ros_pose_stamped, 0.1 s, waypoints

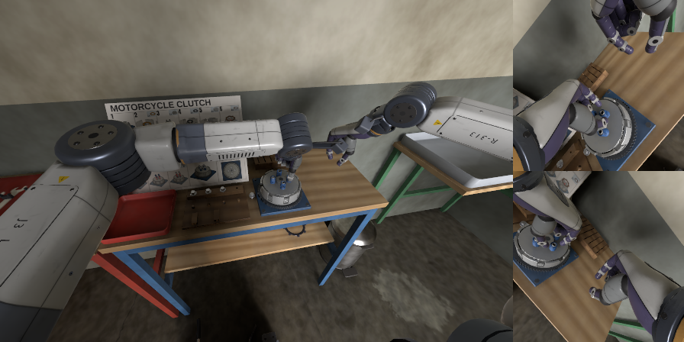R 525 -331 978, 0 0 -100, 94 34 0, 10, tips 15 29 124, 15 64 125, 6 44 74, -10 40 66, -21 39 60. L 530 -195 934, 2 -2 -100, -94 34 -2, 14, tips 15 -26 124, 15 -67 126, 6 -43 74, -10 -41 66, -21 -39 60. Base. Camera 133 -15 1308, 75 -13 -65, -18 -98 0
right_pose: {position: {x: 0.5247, y: -0.3307, z: 0.9782}, orientation: {x: 0.572, y: 0.820, z: -0.001, w: 0.000}}
right_gripper: {position: 0.0096}
right_thumb: {thumb_x: 0.0150, thumb_y: 0.0289, thumb_z: 0.1244}
right_index: {index_x: 0.0152, index_y: 0.0635, index_z: 0.1250}
right_middle: {middle_x: 0.0062, middle_y: 0.0435, middle_z: 0.0741}
right_ring: {ring_x: -0.0100, ring_y: 0.0402, ring_z: 0.0660}
right_little: {little_x: -0.0213, little_y: 0.0392, little_z: 0.0596}
left_pose: {position: {x: 0.5305, y: -0.1952, z: 0.9340}, orientation: {x: -0.572, y: 0.820, z: -0.012, w: 0.003}}
left_gripper: {position: 0.0136}
left_thumb: {thumb_x: 0.0150, thumb_y: -0.0265, thumb_z: 0.1243}
left_index: {index_x: 0.0151, index_y: -0.0673, index_z: 0.1258}
left_middle: {middle_x: 0.0062, middle_y: -0.0430, middle_z: 0.0736}
left_ring: {ring_x: -0.0098, ring_y: -0.0405, ring_z: 0.0655}
left_little: {little_x: -0.0212, little_y: -0.0391, little_z: 0.0596}
base: {forward: 0.0000, left: 0.0000, turn_left: 0.000}

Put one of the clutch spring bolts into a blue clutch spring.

right_pose: {position: {x: 0.5241, y: -0.3300, z: 0.9781}, orientation: {x: 0.576, y: 0.817, z: -0.002, w: 0.001}}
right_gripper: {position: 0.0084}
right_thumb: {thumb_x: 0.0154, thumb_y: 0.0298, thumb_z: 0.1237}
right_index: {index_x: 0.0148, index_y: 0.0638, index_z: 0.1250}
right_middle: {middle_x: 0.0064, middle_y: 0.0435, middle_z: 0.0738}
right_ring: {ring_x: -0.0101, ring_y: 0.0402, ring_z: 0.0658}
right_little: {little_x: -0.0211, little_y: 0.0392, little_z: 0.0597}
left_pose: {position: {x: 0.5304, y: -0.1951, z: 0.9430}, orientation: {x: -0.573, y: 0.820, z: -0.012, w: 0.003}}
left_gripper: {position: 0.0134}
left_thumb: {thumb_x: 0.0150, thumb_y: -0.0259, thumb_z: 0.1245}
left_index: {index_x: 0.0150, index_y: -0.0668, index_z: 0.1258}
left_middle: {middle_x: 0.0061, middle_y: -0.0435, middle_z: 0.0732}
left_ring: {ring_x: -0.0098, ring_y: -0.0399, ring_z: 0.0662}
left_little: {little_x: -0.0216, little_y: -0.0391, little_z: 0.0596}
base: {forward: -0.0002, left: 0.0000, turn_left: 0.000}
